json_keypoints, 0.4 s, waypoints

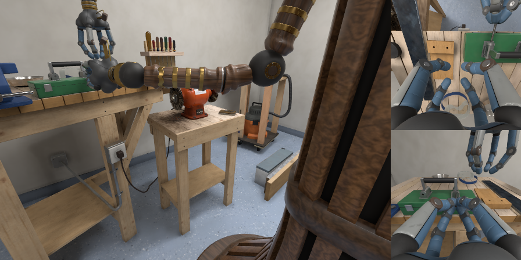R 746 191 1053, 99 12 -4, 6 -71 -71, 1, tips 0 -9 179, 9 0 179, 1 11 179, -11 -1 179. L 896 105 1124, 0 0 -100, -80 60 0, 44, tips 0 31 179, 32 0 179, 0 -32 179, -31 0 179. Base. Camera -87 421 1123, 67 -64 -39, -69 -72 -1
{"right": {"points": [627.4, 176.3, 1057.4, 745.8, 198.3, 1060.1, 747.0, 183.7, 1045.5], "thumb": [0.0, -9.1, 178.5], "index": [9.3, 0.1, 178.8], "middle": [0.8, 11.1, 178.7], "ring": [-10.8, -1.1, 178.5]}, "left": {"points": [895.9, 104.9, 1244.1, 870.0, 123.8, 1124.2, 921.1, 85.9, 1124.0], "thumb": [0.0, 31.5, 178.7], "index": [31.8, 0.1, 178.6], "middle": [-0.1, -31.7, 178.5], "ring": [-31.4, 0.2, 178.7]}, "base": [0.0, 0.0, 0.000]}

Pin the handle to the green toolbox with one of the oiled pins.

{"right": {"points": [631.7, 175.7, 1057.1, 750.1, 197.5, 1059.6, 751.3, 183.4, 1045.4], "thumb": [2.0, -2.1, 174.5], "index": [0.1, 1.3, 173.4], "middle": [-1.2, -2.8, 170.7], "ring": [4.1, -0.9, 169.3]}, "left": {"points": [896.2, 104.8, 1244.0, 870.3, 123.7, 1124.1, 921.1, 86.0, 1123.9], "thumb": [0.0, 31.7, 178.7], "index": [31.9, 0.1, 178.6], "middle": [-0.1, -31.8, 178.5], "ring": [-31.5, 0.3, 178.6]}}
